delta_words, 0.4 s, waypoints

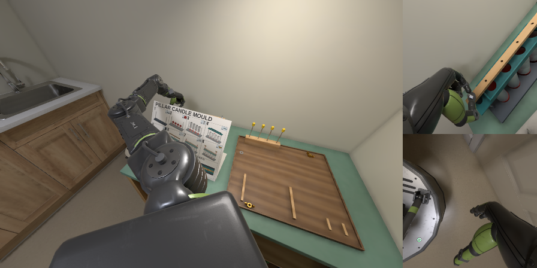R 197 988 -373, -74 67 1, 67 74 -8, 96, tips 15 -12 123, 21 106 124, 4 106 125, -13 107 122, -28 104 102. L -141 446 738, 4 100 3, -68 4 -73, 10, tips 17 -26 107, 19 -57 109, 7 -44 65, -10 -43 57, -21 -41 52. Base. Head 73 42. Camera 1426, 0 67 74, 100 0 0

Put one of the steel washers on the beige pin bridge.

R tipaway 0t500500500i500500500r500500500 L right 0 open 8t499506501i500495500m500500500r500500500l501500500 B500500500
